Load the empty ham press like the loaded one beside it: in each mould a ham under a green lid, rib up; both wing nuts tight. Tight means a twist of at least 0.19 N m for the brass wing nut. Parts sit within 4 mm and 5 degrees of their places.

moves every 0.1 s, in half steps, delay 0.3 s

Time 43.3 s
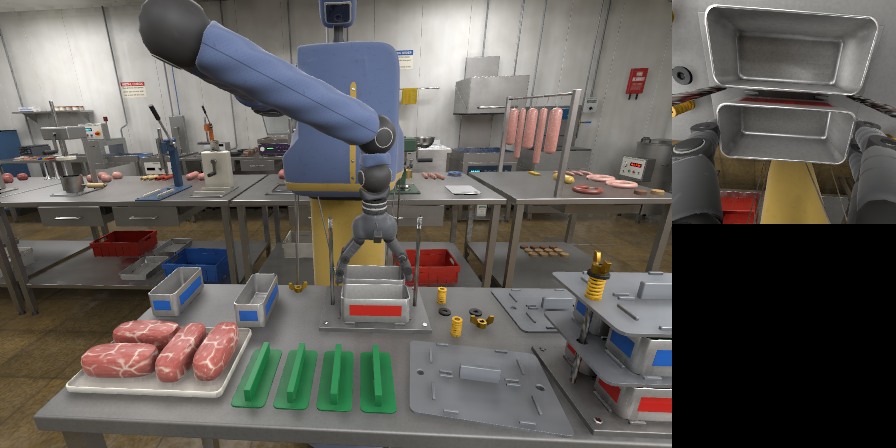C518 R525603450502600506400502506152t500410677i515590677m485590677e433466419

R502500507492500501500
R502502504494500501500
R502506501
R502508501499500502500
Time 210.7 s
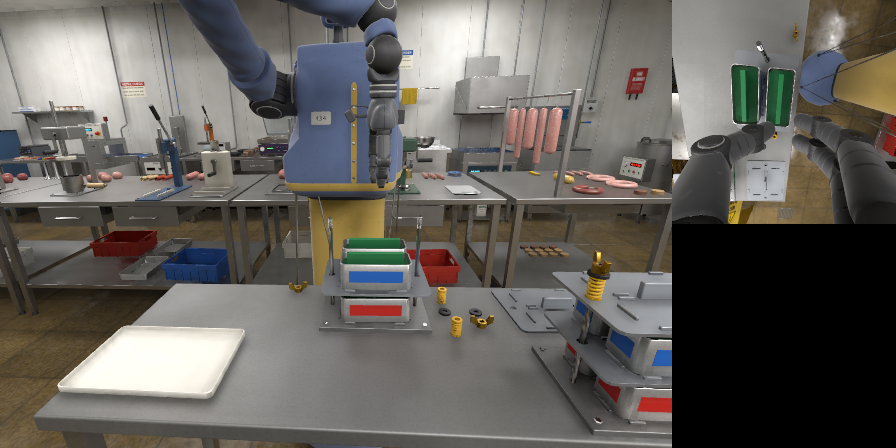C518 R531539452500600504502496600022t500477676i515522678m485522678e427420434

R500498503 B491501571
B491501569
B492500563
B494500552
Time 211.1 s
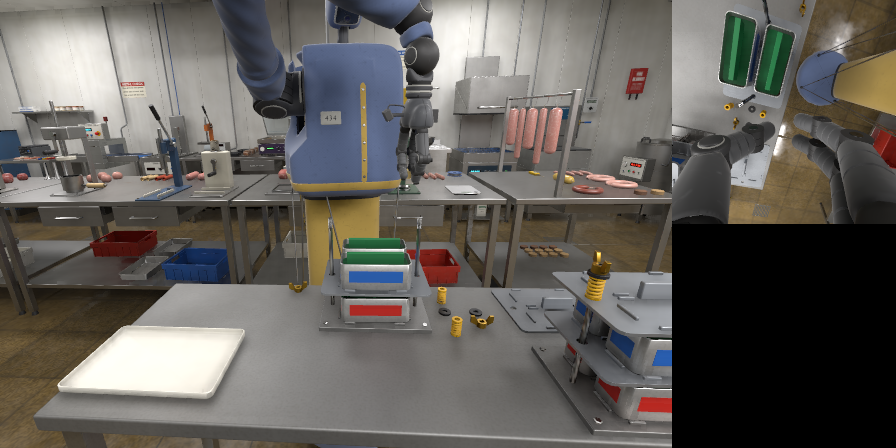C518 R556539463499600504481496598022t500477676i515522678m485522678e460420423

B495501539
B497501523
hold
hold
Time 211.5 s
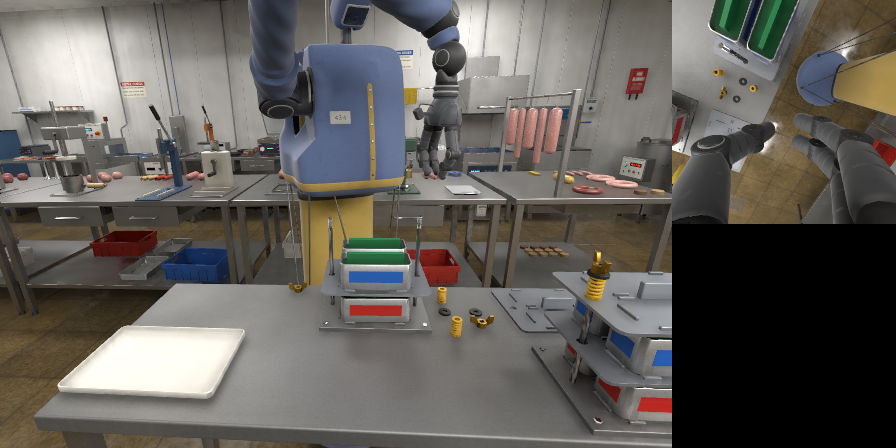C518 R571539475498600503466496594022t500477676i515522678m485522678e483420420

hold
hold
hold
hold
